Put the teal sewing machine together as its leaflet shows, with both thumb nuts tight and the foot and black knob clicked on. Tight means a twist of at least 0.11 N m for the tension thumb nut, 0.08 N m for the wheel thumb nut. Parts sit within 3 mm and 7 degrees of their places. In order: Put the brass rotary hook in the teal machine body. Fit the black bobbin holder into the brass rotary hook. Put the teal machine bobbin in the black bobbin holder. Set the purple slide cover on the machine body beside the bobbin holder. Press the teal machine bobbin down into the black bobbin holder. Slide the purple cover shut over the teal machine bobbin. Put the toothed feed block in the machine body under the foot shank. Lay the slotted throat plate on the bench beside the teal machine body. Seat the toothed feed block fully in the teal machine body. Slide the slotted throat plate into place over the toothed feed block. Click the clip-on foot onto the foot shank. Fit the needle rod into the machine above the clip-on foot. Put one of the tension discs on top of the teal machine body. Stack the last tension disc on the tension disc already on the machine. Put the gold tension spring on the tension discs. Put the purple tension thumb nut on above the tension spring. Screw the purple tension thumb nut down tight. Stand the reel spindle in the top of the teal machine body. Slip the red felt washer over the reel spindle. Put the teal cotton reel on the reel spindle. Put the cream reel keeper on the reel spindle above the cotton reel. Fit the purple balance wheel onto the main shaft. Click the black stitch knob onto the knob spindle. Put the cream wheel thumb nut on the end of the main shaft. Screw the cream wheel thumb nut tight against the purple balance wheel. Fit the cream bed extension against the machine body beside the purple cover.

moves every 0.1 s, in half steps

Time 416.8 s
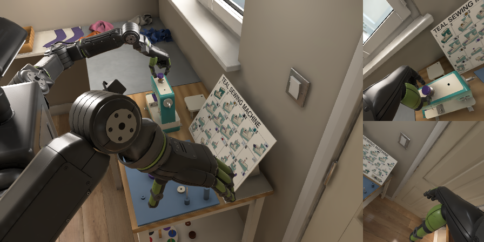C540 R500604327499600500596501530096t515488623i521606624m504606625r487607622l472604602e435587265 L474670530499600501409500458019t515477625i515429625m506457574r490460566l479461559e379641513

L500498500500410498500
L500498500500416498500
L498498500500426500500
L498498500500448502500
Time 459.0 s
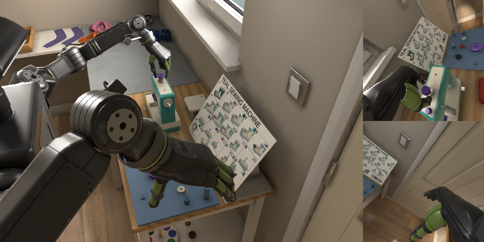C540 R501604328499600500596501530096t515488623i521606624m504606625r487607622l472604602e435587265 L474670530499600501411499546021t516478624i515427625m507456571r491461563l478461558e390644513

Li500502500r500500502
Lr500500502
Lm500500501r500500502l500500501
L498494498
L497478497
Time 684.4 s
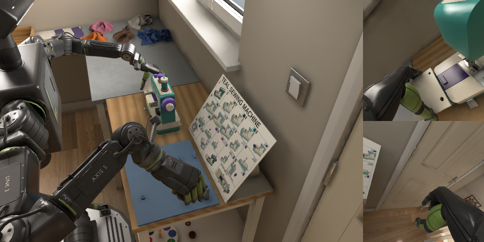C540 R502659367517598496594482472023t515520624i515573625m507544574r490540566l478539559e424626315 L461714574500600498405500469096t515516622i521393624m504395626r487395622l472401605e361655568

L498504500
L498502498
L498502498
L498502498
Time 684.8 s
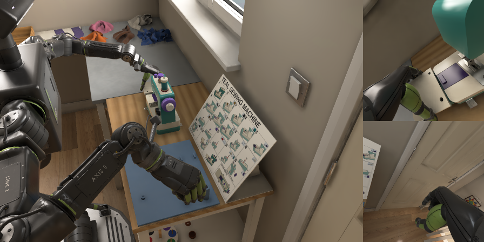C540 R502659367517598496594482472023t515520624i515573625m507544574r490540566l478539559e424626315 L461715573500600498405500469096t514516621i521393624m504395626r488395622l472401605e362655568

L500502498
L500502498t501475506i499513504r500504501
L498504498
L498504500500500500500
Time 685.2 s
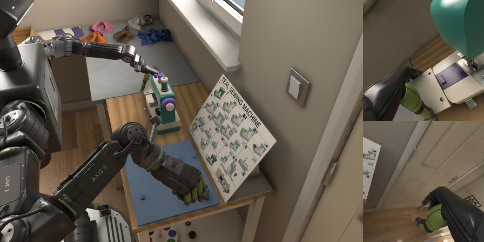C540 R502659367517598496594482472023t515520624i515573625m507544574r490540566l478539559e424626315 L461716573500600498405500469096t514516622i521394624m504395626r488395622l472401605e362656568

L498502500
L498502500
L498502500
L498504500
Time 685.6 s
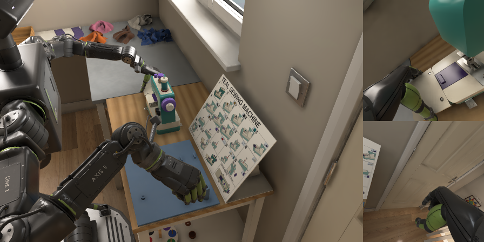C540 R502659367517598496594482472023t515520624i515573625m507544574r490540566l478539559e424626315 L461717573500600498405499469096t515516621i521394624m504395626r488395622l472401605e362656568

hold
hold
L498498500
hold
hold
Lt501476506r500504501
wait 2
L498500500t500487504i500507502m500504500r500502501l500499500
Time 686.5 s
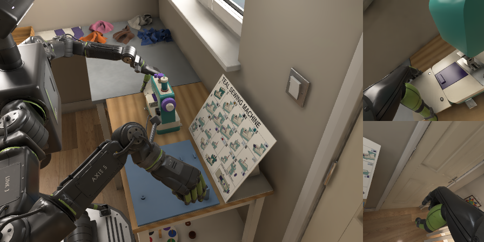C540 R502659367517598496594482472023t515520624i515573625m507544574r490540566l478539559e424626315 L461717573500600498405499469096t515516621i521394624m504395626r487395622l472401605e362656568

Lt500499500i500501500m500501500r500501500
Lt500502499i500498499m500498499r500498499l500499499
Lt500504498i500496498m500496498r500496498l500497498
Lt499508495i500492495m500490494r500492496l500491494
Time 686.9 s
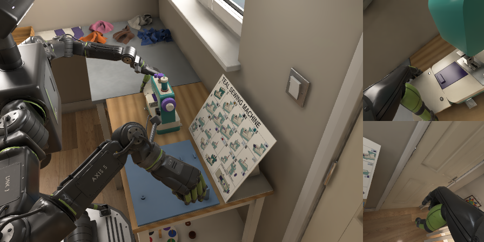C540 R502659367517598496594482472023t515520624i515573625m507544574r490540566l478539559e424626315 L461718573500600498405499469096t515520620i521391623m504392624r487392620l472399604e362656568

Lt498507495i500490494m500489494r500491495l500486491
Lt500503497i500493495r500491495l500489493
Li500497498m500497498r500495497l500493495
Lt502500501
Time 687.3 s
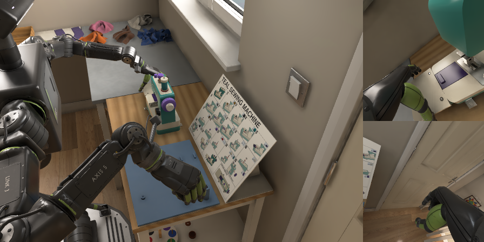C540 R502659367517598496594482472023t515520624i515573625m507544574r490540566l478539559e424626315 L461717573500600498405499469096t515524616i521383617m504383619r487383615l472386595e362656568

Lt501500501
Lt501499500
Lt500499500
Lt499499500
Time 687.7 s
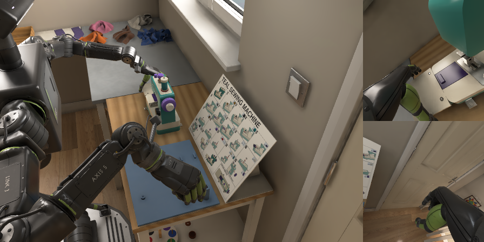C540 R502659367517598496594482472023t515520624i515573625m507544574r490540566l478539559e424626315 L461717573500600498405499469096t515524617i521383618m504383619r487382615l472385595e362656568

Lt499500500
L498490500
L498476500
L496456499
L492438500
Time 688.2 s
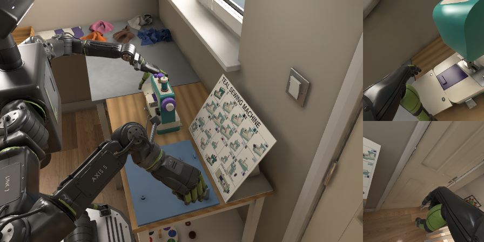C540 R502659367517598496594482472023t515520624i515573625m507544574r490540566l478539559e424626315 L461714573500600498405499469096t515523617i521383618m504383619r487382615l472385595e361654569

L484424497t499507496i500493495m500493495r500493495l499495495
L475416493
L470414489t499506496
L468418487t501502497l499497496
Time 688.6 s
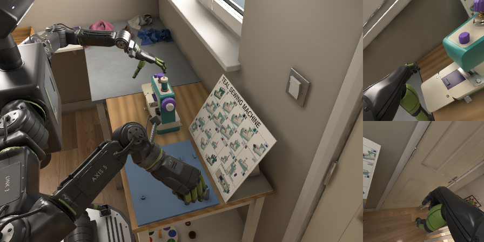C540 R502659367517598496594482472023t515520624i515573625m507544574r490540566l478539559e424626315 L456695572500600499405500469096t514530614i521377613m504377614r487376611l472382592e356644571

L472432488m500499499
L480450490
L487468493
L494484499
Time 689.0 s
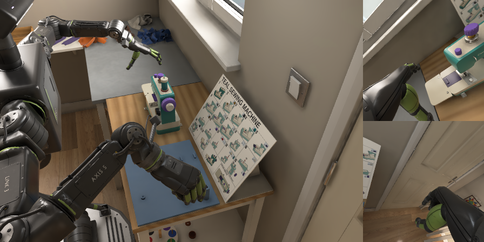C540 R502659367517598496594482472023t515520624i515573625m507544574r490540566l478539559e424626315 L451685570500600498405500469096t515531612i521376613m504376613r487375610l471382591e352637572

L498494500
hold
hold
hold
